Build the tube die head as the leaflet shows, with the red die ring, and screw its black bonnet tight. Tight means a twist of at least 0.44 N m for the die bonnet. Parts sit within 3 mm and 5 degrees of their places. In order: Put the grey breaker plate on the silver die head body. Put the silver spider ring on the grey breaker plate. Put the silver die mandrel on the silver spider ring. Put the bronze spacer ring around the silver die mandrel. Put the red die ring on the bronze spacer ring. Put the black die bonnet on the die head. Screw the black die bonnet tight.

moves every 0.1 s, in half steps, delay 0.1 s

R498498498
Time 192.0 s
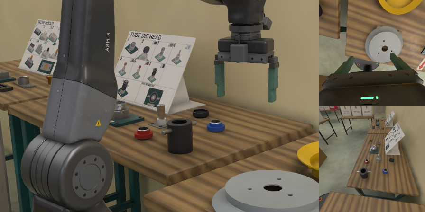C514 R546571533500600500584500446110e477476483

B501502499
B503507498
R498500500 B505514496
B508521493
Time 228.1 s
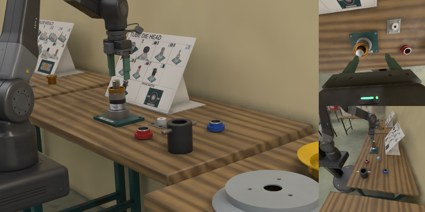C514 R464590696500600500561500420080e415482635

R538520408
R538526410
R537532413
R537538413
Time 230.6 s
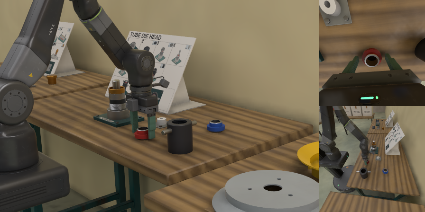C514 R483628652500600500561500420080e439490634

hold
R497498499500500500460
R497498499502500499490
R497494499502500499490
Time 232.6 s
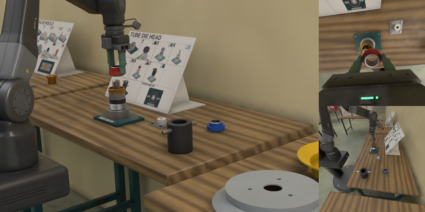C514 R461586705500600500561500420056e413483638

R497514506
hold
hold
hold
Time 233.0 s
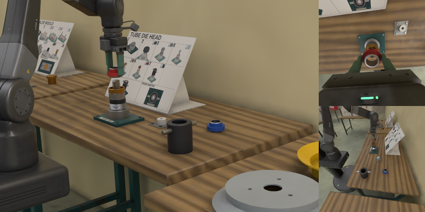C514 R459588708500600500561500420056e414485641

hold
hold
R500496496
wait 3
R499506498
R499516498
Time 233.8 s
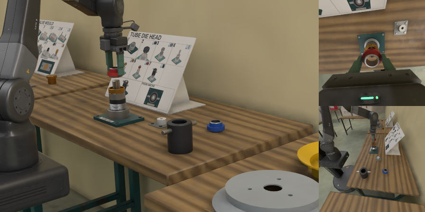C514 R459588708500600500561500420056e414485641

R499524498
R501526497
R500528496
R498528497
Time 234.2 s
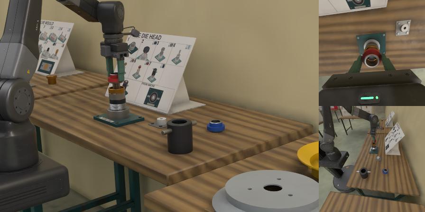C514 R460595708500600500561500420056e415486644

R499520498
R499512498
R501506497
R499506498
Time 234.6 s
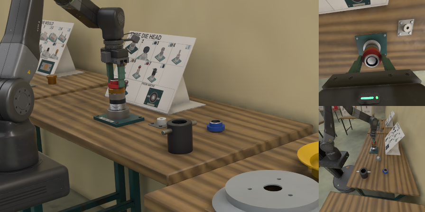C514 R459599708500600500561500420056e415487645

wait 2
R501500497500500500540
R501500497500500500540
R500500496500500500540
R500500496500500500540
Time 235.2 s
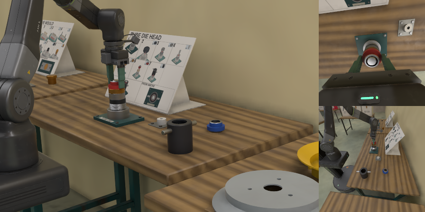C514 R459600708500600500561500420056e416488646

R499498498500500500529
R499498498
R499494498
R501472495
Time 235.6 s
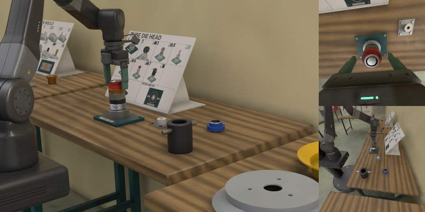C514 R459600708500600500561500420098e416488646

R506450487
R522444459
R538452431500498500500
R550470412
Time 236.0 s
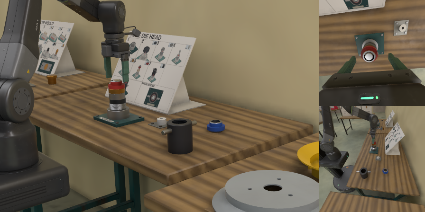C514 R463590702500600500561500421098e415483637

R553486406500498500500
R555498405500496500500
R555504405
R555508405499498498500
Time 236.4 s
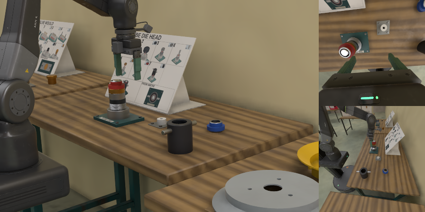C514 R473588685500600500562501422098e417481629

R555510405499498498500
R555510405499496498500
R555510405
R553508406500498500500
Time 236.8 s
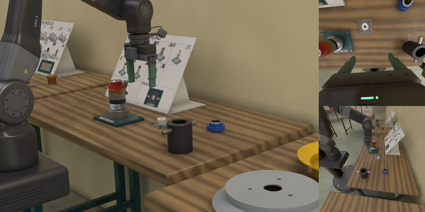C514 R485590665500600501564500423098e421479622

R553508406500498500500
R555510405499498498500
R556512406497498499500
R555516407497496499500
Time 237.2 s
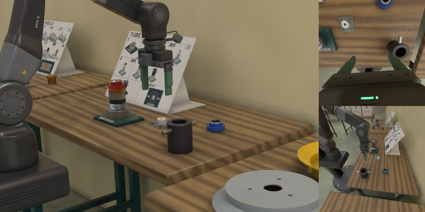C514 R499593642500600501565501424098e429480616

R552522411
R545530420499498498500
R537538436499498498500
R522538462499498498500
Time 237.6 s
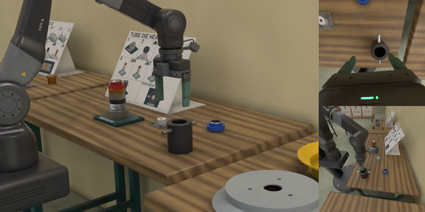C514 R508597625500600500567501426098e436482613

R509532483500498500500
R500518496500498500500
hold
R498498501
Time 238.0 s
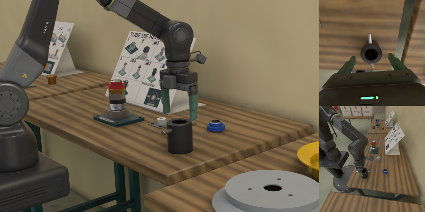C514 R512604620500600501568501427098e442485612

R498498501499500498500
hold
hold
hold
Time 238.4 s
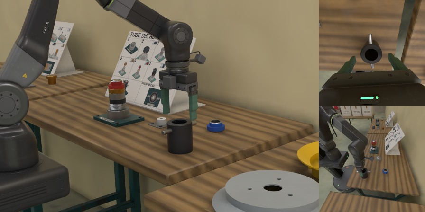C514 R512604620500600500568500427098e442485612

hold
R498498501
R497498502
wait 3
R497524499
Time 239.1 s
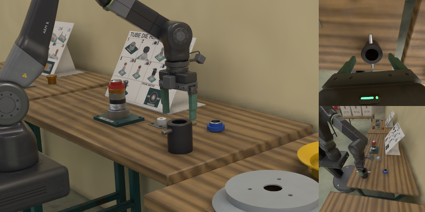C514 R511604620500600500568500427098e441485612

R497548499500502500500
R498550501
R498536501500502500500
R497520499
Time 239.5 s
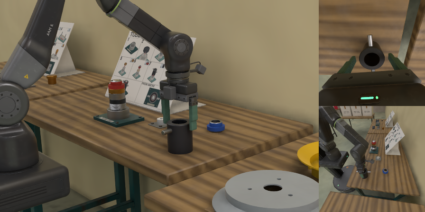C514 R511614620500600500567500426098e447488615

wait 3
R497498499500500500460
R497498499500500500460
R497498499500500500460
hold
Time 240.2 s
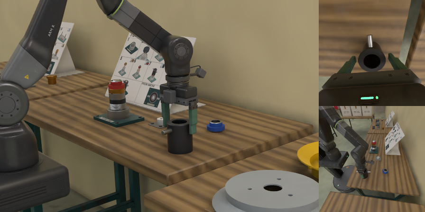C514 R511615620500600500567500426098e448489615

R500498500500500500460
R498498501500500500460
R498498501500500500490
R498498501500500500490
R498486504500500500490
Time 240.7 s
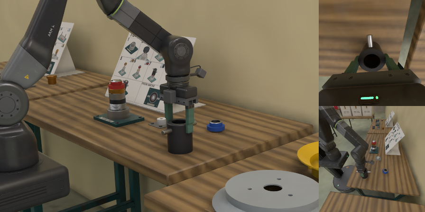C514 R511615620500600500567500426071e448489615

R493466509
R483444526501492497500
R467430550501478497500
R456434570500468500500
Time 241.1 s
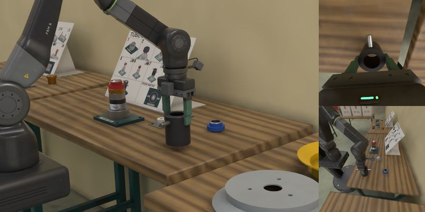C514 R509608624500600500570500429071e443486614

R452444577500464500500
R452452580500462500500
R450454581500464500500
R450454581502464499500
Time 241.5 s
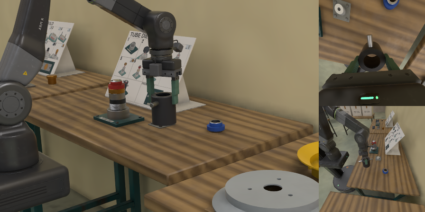C514 R498596643500600500588500453071e429481618

R450454581502464499500
R452456580500464500500
R452456580500462500500
R450456581500462500500
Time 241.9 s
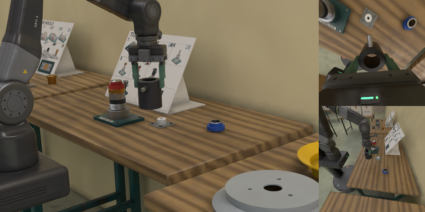C514 R487588660500600500598500479071e421479620

R450456581502464499500
R452456580502464499500
R452456580500464500500
R451456582500464500500
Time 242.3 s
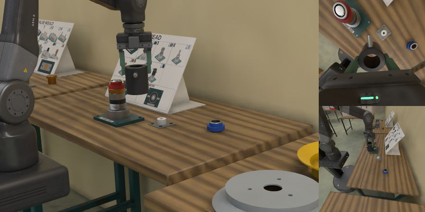C514 R478581676500600500600500502071e416478622

R451458582502462499500
R450458581502462499500
R450462581500464500500
R453472579501464502500
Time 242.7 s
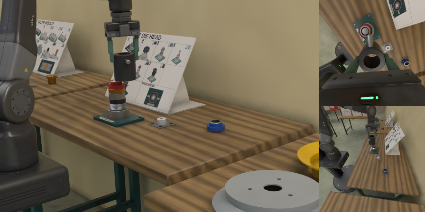C514 R468573693500600500596500530071e413479627

R458484571501464502500
R468498552502464499500
R481510527502464499500
R493512509500472500500
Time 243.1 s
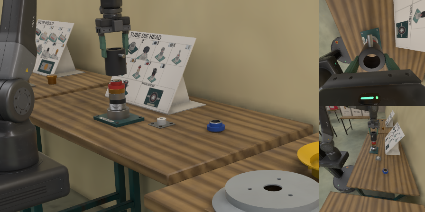C514 R459573707500600500584500554071e411481634

R500504500500486500500
hold
hold
hold
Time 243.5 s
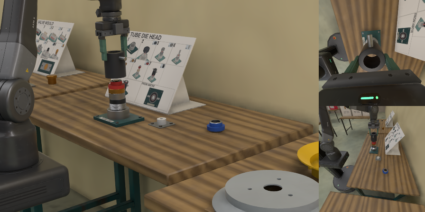C514 R459575708500600500578500562071e411482636

hold
R500492496
R501492495
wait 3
R498504497
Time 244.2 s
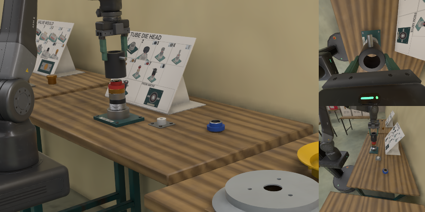C514 R459575708500600500579500562071e411482636

R498516497
R498528497
R501534497
R501544497
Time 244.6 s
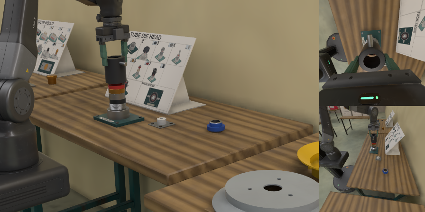C514 R459581708500600500579500562071e412483637

R500552496
R498552497
R498546497
R499532498
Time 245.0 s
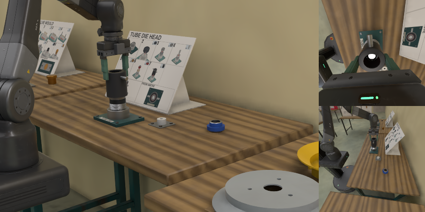C514 R459593708500600500579500562071e414485642

R500520496
R500508496
R500504496
R499498498
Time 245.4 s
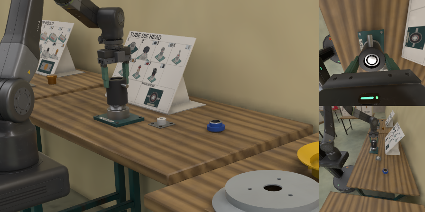C514 R459599708500600500579500562071e415487645

hold
hold
R499496498500544500500
R498496497500588500500
R499496498500604500500
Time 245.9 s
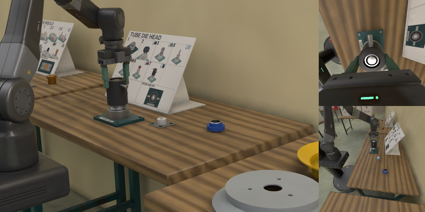C514 R459599708500600500586500552071e416487645

R499496498500604500500
R499496498500604500500
R499496498500604500500
R499496498502604499500
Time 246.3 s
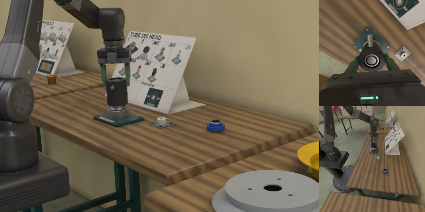C514 R459599708500600500597500476071e416487646

R499496498502598499500
R501496497502560499500
R501496497502522499500
hold
